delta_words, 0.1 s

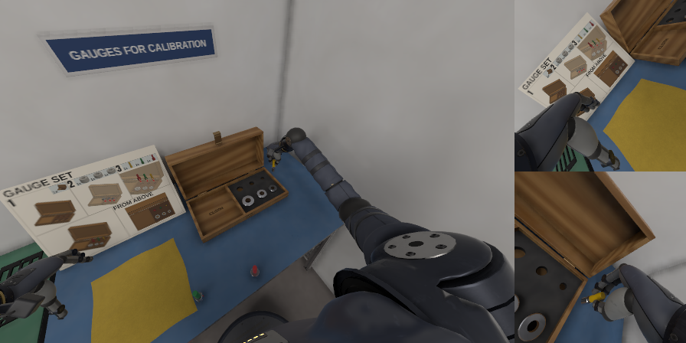R 81 542 611, 7 100 5, -57 0 82, 3, tips 13 36 124, 25 56 126, 6 52 124, -10 41 57, -22 41 52. L -448 492 106, 0 100 0, 23 0 -97, 96, tips 15 12 123, 21 -105 125, 4 -107 126, -13 -107 122, -28 -105 102. Base. Camera 644, 0 70 71, 100 0 0

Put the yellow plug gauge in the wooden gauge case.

R left 39 down 2 near 19 tipnear 2 cw 1 tipleft 3 close 3t503510497i496488495m500498499r499501499l500501499 L right 0t500499500i500499500m500500500r500500500l500500500 B500500500
